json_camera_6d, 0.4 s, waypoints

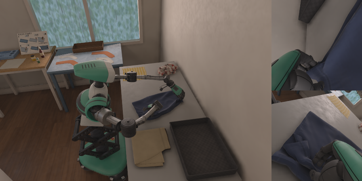R 131 207 1560, 6 79 62, -29 -58 76, 16, tips 16 34 123, 21 64 125, 4 65 125, -13 64 122, -29 66 110. L 410 66 1713, 42 57 70, -54 -46 70, 23, tips 15 -30 124, 21 -67 125, 4 -68 125, -13 -67 122, -28 -68 110. Base. Camera 1173, -6 -78 -62
{"right": {"position": [0.131, 0.207, 1.560], "rotation": [-0.954, 0.224, -0.198, -0.294, -0.576, 0.763], "gripper": 0.016, "thumb": [0.016, 0.034, 0.123], "index": [0.021, 0.064, 0.125], "middle": [0.004, 0.065, 0.125], "ring": [-0.013, 0.064, 0.122], "little": [-0.029, 0.066, 0.110]}, "left": {"position": [0.410, 0.066, 1.713], "rotation": [-0.727, 0.678, -0.113, -0.540, -0.462, 0.703], "gripper": 0.023, "thumb": [0.015, -0.030, 0.124], "index": [0.021, -0.067, 0.125], "middle": [0.004, -0.068, 0.125], "ring": [-0.013, -0.067, 0.122], "little": [-0.028, -0.068, 0.110]}, "base": [0.000, 0.000, 0.000]}

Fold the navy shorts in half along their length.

{"right": {"position": [0.131, 0.206, 1.560], "rotation": [-0.954, 0.224, -0.198, -0.293, -0.576, 0.763], "gripper": 0.030, "thumb": [0.015, 0.024, 0.124], "index": [0.021, 0.069, 0.125], "middle": [0.004, 0.069, 0.125], "ring": [-0.013, 0.069, 0.122], "little": [-0.028, 0.072, 0.110]}, "left": {"position": [0.410, 0.066, 1.713], "rotation": [-0.726, 0.678, -0.113, -0.540, -0.462, 0.703], "gripper": 0.034, "thumb": [0.015, -0.022, 0.125], "index": [0.021, -0.071, 0.126], "middle": [0.004, -0.072, 0.125], "ring": [-0.013, -0.071, 0.122], "little": [-0.028, -0.074, 0.110]}, "base": [0.000, 0.001, 0.000]}
